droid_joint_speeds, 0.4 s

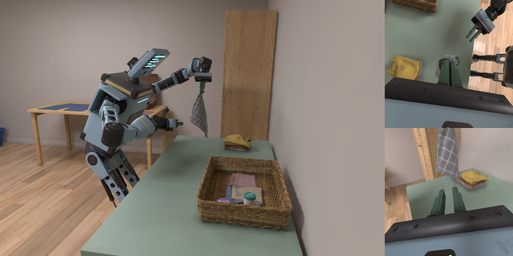R joints 85 64 -77 139 -160 18 40, 428 -73 210, 49 85 -18, 87 -46 20, 18. L joints 141 33 -88 77 130 -85 140, 535 101 403, -1 -54 -84, -100 2 0, 2. Torso joints 422. Base. Camera 824 -1709 622, -18 95 -25, 98 19 1

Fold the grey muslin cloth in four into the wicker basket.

[0.00, 0.00, 0.00, 0.00, 0.00, 0.00, 0.00, 0.84, -0.11, 0.17, 0.05, 0.12, 0.16, 0.26, -0.05, 0.99, 0.000, 0.000, 0.000, 0.000]
